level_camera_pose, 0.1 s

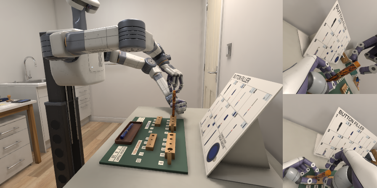R 169 141 839, -3 100 1, 79 3 -61, 22, tips 15 28 124, 24 65 126, 6 65 125, -10 41 61, -22 40 55. L 171 233 842, -58 -1 -81, -81 -8 58, 9, tips 16 -34 124, 24 -57 126, 6 -58 125, -10 -43 56, -22 -41 51. Base. Camera 1121, -1 18 98, 100 3 0
R542535460497600501579503439022t500500500i500500500m500500500r500500500l500500500 L543558461442499419419492558009t500500500i500500500m500500500r500500500l500500500 B500500500

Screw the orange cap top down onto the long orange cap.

R542535459497600501592503462020i500499500m500499500r500499505l501500503 L543558461442499419419492558000t503476491i497514495m500509496
